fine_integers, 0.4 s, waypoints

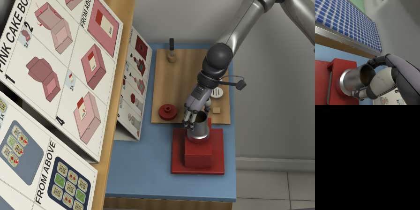R 487 -90 164, 0 1 -100, 75 66 0, 56, tips 13 5 105, 20 73 105, 5 74 106, -9 33 55. Base. Camera 615 860 1352, -1 -65 -76, -100 7 -4
48658,-9012,16423,-12846,-28626,-67,5590,1272,494,10464,1988,7329,10549,524,7358,10552,-870,3348,5513,0,0,0

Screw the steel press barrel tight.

48733,-9016,16347,-14260,-28020,-28,3117,1260,856,10376,2001,6828,10463,526,6698,10580,-869,3348,5523,30,55,2
